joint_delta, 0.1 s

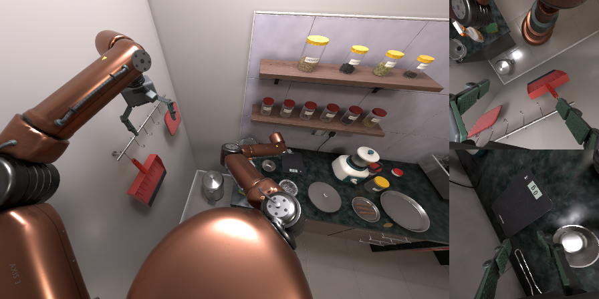R joints 67 17 127 95 123 48 43, 351 -785 142, -4 -47 -88, -43 81 -41, 62. L joints 118 27 -69 69 115 -105 72, 558 -71 660, 0 0 -100, 0 100 0, 138. Torso joints 603. Camera 45 -44 1076, 50 -35 -79, -57 -82 0

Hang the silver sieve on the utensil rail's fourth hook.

R481478473401445435563500
